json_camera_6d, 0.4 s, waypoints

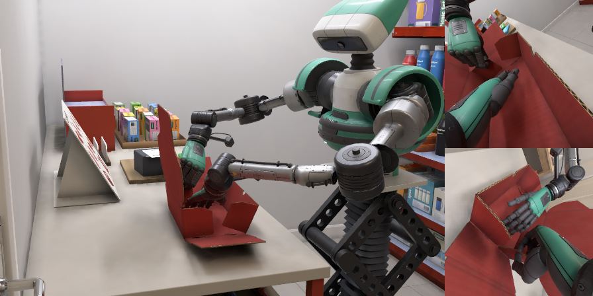R -112 118 1493, -48 86 17, 23 31 -92, 0, tips 19 37 106, 19 52 107, 7 45 63, -10 42 56, -22 41 51. L -24 212 1377, -3 97 24, 31 24 -92, 27, tips 55 -104 74, 27 -143 97, 4 -148 108, -18 -145 97, -40 -123 85. Base. Camera 1379, 1 -98 -22
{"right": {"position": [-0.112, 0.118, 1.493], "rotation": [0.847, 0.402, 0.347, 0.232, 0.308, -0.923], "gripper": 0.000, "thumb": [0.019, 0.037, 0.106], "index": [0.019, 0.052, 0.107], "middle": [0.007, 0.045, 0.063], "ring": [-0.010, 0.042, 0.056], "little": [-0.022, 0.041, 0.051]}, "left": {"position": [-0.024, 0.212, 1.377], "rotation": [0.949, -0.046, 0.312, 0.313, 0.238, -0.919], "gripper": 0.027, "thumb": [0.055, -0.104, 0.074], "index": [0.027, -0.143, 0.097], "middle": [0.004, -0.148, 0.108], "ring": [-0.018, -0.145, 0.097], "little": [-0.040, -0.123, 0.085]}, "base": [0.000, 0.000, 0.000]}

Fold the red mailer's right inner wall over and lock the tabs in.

{"right": {"position": [-0.112, 0.120, 1.495], "rotation": [0.851, 0.396, 0.345, 0.228, 0.313, -0.922], "gripper": 0.000, "thumb": [0.019, 0.051, 0.097], "index": [0.022, 0.037, 0.097], "middle": [0.007, 0.045, 0.063], "ring": [-0.010, 0.042, 0.057], "little": [-0.021, 0.041, 0.051]}, "left": {"position": [-0.003, 0.155, 1.321], "rotation": [0.968, -0.044, 0.246, 0.238, 0.458, -0.856], "gripper": 0.026, "thumb": [0.056, -0.104, 0.074], "index": [0.027, -0.143, 0.097], "middle": [0.005, -0.148, 0.108], "ring": [-0.018, -0.145, 0.098], "little": [-0.040, -0.123, 0.085]}, "base": [0.000, 0.000, 0.000]}
